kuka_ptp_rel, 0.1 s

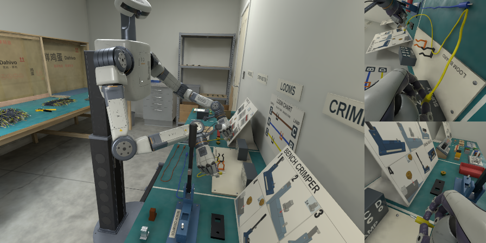R joints 9 13 -30 100 -31 -95 122, 526 -228 870, 50 2 -87, 5 -100 1, 0, tips 19 35 107, 19 56 108, 6 46 63, -10 43 55, -22 42 50. L joints 39 42 -59 84 85 -38 -89, 595 163 875, 54 -5 -84, 9 100 0, 1, tips 17 -35 107, 18 -57 108, 7 -45 63, -10 -43 56, -22 -42 51. Torso joints 813. Base. Camera 476 -953 1333, -15 94 -31, 99 17 4

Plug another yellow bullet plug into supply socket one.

R: PTP_REL {A1 2.41, A2 -0.28, A3 -0.26, A4 -3.48, A5 1.56, A6 0.54, A7 0.09}
R: GRIP(0.0)
L: PTP_REL {A1 -0.07, A2 -0.92, A3 0.12, A4 -1.71, A5 0.70, A6 0.07, A7 -1.54}
L: GRIP(0.0)
